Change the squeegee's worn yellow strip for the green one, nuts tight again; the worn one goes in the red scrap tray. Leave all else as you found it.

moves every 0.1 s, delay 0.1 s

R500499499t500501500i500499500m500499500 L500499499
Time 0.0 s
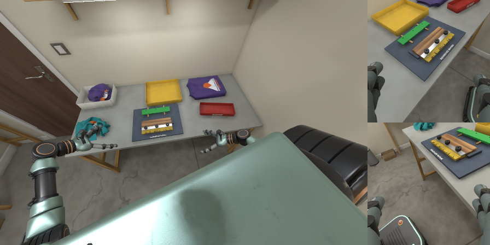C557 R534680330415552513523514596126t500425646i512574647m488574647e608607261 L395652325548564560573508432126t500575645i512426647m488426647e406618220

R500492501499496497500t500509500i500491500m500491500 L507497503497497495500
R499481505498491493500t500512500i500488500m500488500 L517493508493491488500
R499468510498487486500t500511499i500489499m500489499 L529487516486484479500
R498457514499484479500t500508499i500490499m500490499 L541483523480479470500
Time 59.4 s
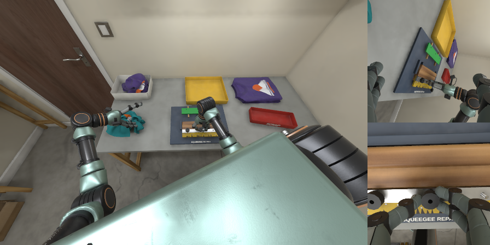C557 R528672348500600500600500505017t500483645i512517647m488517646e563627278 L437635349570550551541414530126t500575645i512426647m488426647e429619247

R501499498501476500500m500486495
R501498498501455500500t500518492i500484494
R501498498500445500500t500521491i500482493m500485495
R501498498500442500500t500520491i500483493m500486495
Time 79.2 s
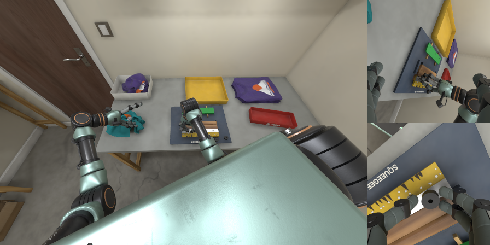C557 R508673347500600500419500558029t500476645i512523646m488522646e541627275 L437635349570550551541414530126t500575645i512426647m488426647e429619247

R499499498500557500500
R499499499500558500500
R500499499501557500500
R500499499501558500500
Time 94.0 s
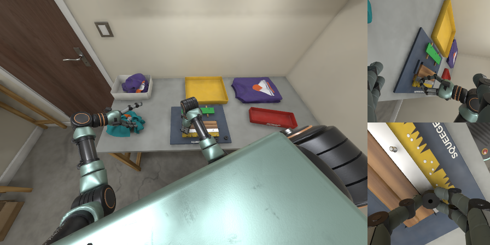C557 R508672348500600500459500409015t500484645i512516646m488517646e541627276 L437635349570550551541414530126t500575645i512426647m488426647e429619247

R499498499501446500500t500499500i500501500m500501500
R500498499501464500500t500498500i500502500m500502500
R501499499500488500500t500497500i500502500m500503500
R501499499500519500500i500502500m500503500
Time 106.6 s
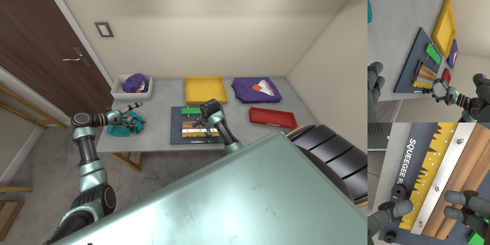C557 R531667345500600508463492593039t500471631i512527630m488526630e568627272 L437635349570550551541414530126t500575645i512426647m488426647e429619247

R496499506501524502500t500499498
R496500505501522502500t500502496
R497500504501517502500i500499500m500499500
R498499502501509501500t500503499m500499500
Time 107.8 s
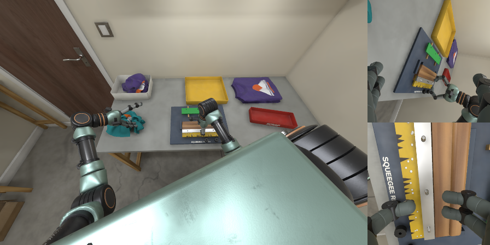C557 R529670348500599510497490599033t500474629i512525630m488524631e565627273 L437635349570550551541414530126t500575645i512426647m488426647e429619247

R500521499
R500518499
R500513499
R500508499
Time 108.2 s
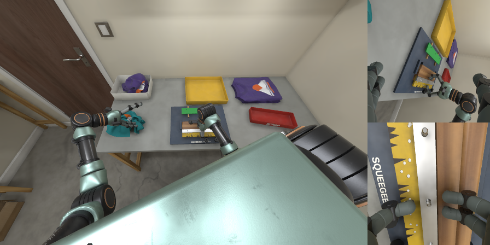C557 R529677348500599510497490599033t500474629i512525630m488525631e564628271 L437635349570550551541414530126t500575645i512426647m488426647e429619247

hold
hold
Rt500504500i500497500m500497500
Rt500512500i500488500m500488500
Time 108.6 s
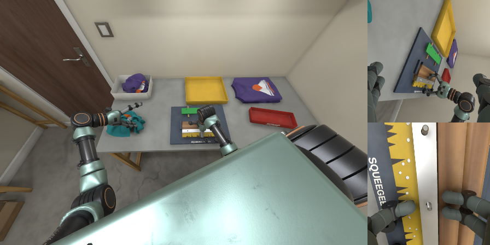C557 R529679348500599510497490599032t500475629i512525630m488524630e564628271 L437635349570550551541414530126t500575645i512426647m488426647e429619248

hold
Rt500498500i500501500m500501500
Rt500499498i500502499m500501499
hold
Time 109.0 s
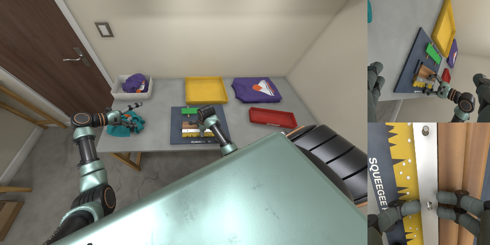C557 R529679348500599510497490599021t500480630i512519630m488518630e564628271 L437635349570550551541414530126t500575645i512426647m488426647e429619248

Rt500503499i500498500m500498500
Ri500497500m500497500
Rt500503500
Rt500502500
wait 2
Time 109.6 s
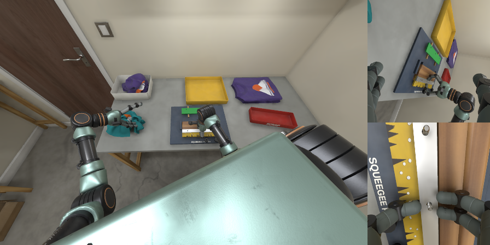C557 R529679348500599510497490599018t500482629i512518630m488518630e564628271 L437635349570550551541414530126t500575645i512426647m488426647e429619248

R500498499t500502499m500497499
R500495499
R500492499t500503499i500498499
R500491499i500497499
R501487499t500504498m500496499
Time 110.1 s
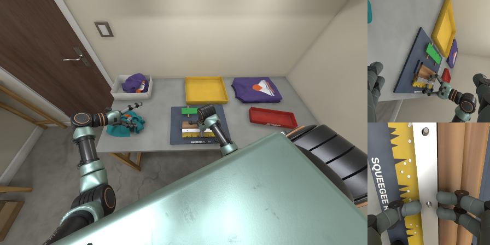C557 R528677348500599510497490599018t500482629i512517630m488517630e564628271 L437635349570550551541414530126t500575645i512426647m488426647e429619247

R501483499i500496499
R500481500t500505497m500495498
R500483500t500506497i500495498
R500488499m500494497
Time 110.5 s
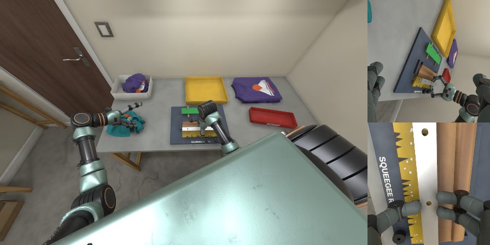C557 R529669348500599510497490599018t500482629i512517630m488517631e565627273 L437635349570550551541414530126t500575645i512426647m488426647e429619247

Rt500507496i500494497
hold
hold
R509499506500490499500t500509496i500493497m500492497
R519499513499479498500t500509495m500492496
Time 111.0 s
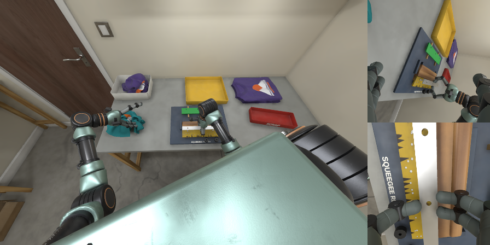C557 R529669348499599510495490599018t500482629i512517630m488517631e567627274 L437635349570550551541414530126t500575645i512426647m488426647e429619248

R527500518498472497500t500510495i500492497m500491496
R530500520498468497500t500511494i500491496
R531499521498467498500m500490496
R531499521498466498500
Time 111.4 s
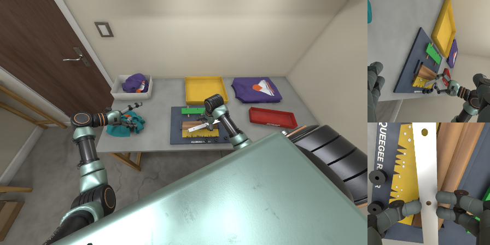C557 R539669355500600508459493591017t500482630i512517631m488517631e576623281 L437635349570550551541414530126t500575645i512426647m488426647e429619247

R531499521498466498500t500512493m500490495
R531499521499466498500t500513492i500490495m500489494
R530499521499466498500
R530499521498466499500
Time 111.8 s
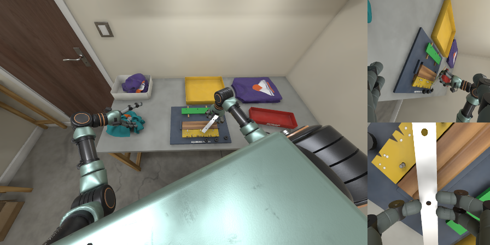C557 R554669366500600504416498555017t500482630i512517631m488517631e588614292 L437635349570550551541414530126t500575645i512426647m488426647e429619247

R530499521498466499500t500514491i500489495m500488494
R528501519498468499500
R522508514499475499500t500515490i500488494m500487493
R516516509499482499500
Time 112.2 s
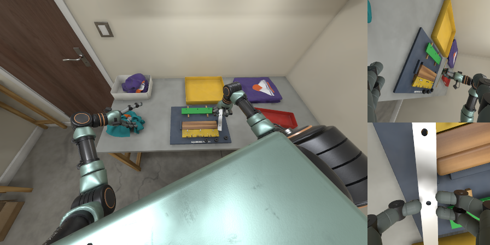C557 R565670374499600501401499514017t500482630i512517631m488517631e590610298 L437635349570550551541414530126t500575645i512426647m488426647e429619247

R508522504500490500500t500516489i500487493
R502524501
R499519499t500517488m500486492
R499512498t500514492i500490495m500489495
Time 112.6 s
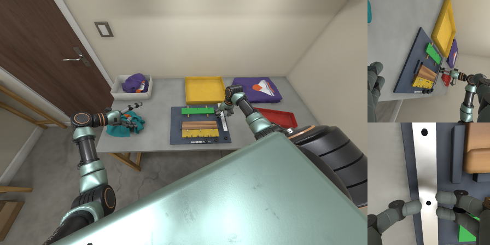C557 R570680377499600500400499497017t500482630i512517631m488517631e586611299 L437635349570550551541414530126t500575645i512426647m488426647e429619247

R500505499t500505497i500496498m500496498
R500501499t500499500i500501500m500501500
Rt500497500i500502500m500502500
Rt500496500i500504500m500504500
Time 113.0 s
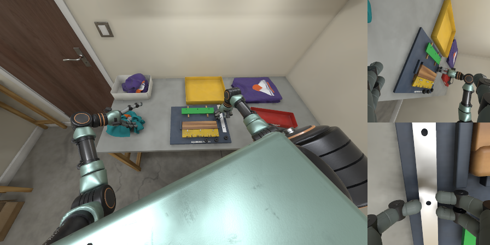C557 R570683377500600500400500497017t500482630i512517631m488517631e586612300 L437635349570550551541414530126t500575645i512426647m488426647e429619247

Rt500495500i500505500m500505500
Rt500495500i500506500m500506500
Ri500504500
hold
